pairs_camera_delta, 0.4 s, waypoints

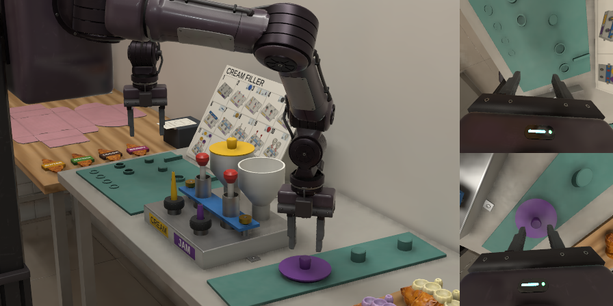R 156 187 1546, 1 94 33, 97 7 -24, 44. L -218 -58 1978, 0 94 33, 99 -4 10, 66. Base. Camera 1613, -1 -94 -33

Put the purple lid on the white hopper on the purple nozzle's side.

R: position x=-1 y=+36 z=+17 rotation rx=+0.1 ry=-0.2 rz=+0.5 | L: position x=+0 y=+0 z=+0 | base forward=+0 left=+0 turn_left=+0.0
